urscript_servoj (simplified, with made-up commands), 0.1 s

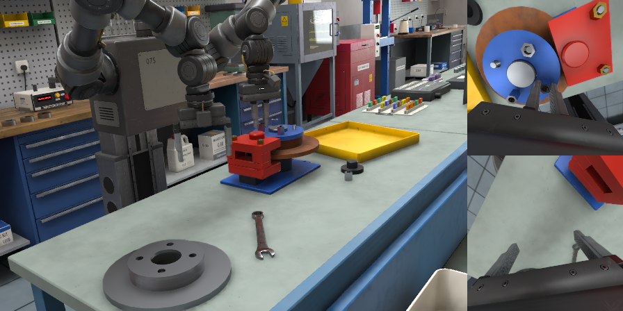R joints 128 19 -125 127 -53 17 -131, 419 -160 140, 0 -1 -100, 59 80 -1, 110. L joints 131 13 -121 131 -49 18 -10, 386 115 154, 0 0 -100, -56 -83 0, 18. Torso joints 711. Base. Camera 1211 -940 459, -64 71 -29, 76 65 -7
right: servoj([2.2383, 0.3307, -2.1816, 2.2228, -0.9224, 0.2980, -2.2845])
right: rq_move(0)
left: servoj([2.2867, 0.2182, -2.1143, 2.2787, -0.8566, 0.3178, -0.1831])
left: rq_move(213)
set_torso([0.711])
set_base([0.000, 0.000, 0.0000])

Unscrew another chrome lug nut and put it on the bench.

right: servoj([2.2411, 0.3325, -2.1811, 2.2215, -0.9230, 0.3023, -2.2869])
left: servoj([2.2904, 0.2182, -2.1124, 2.2722, -0.8575, 0.3256, 0.2930])
left: rq_move(231)
set_torso([0.709])
